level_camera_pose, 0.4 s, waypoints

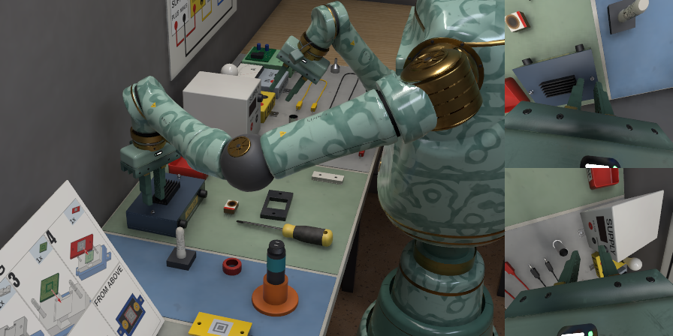R 74 756 1578, -48 87 14, -83 -50 26, 35. L -191 819 1226, -1 100 0, -69 -1 -72, 20. Base. Camera 900, 0 52 85, 100 -1 0
R519689645452587514417450526035 L452705557499600500431499428020 B500500500

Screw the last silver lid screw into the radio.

L454700561500600500508500400020
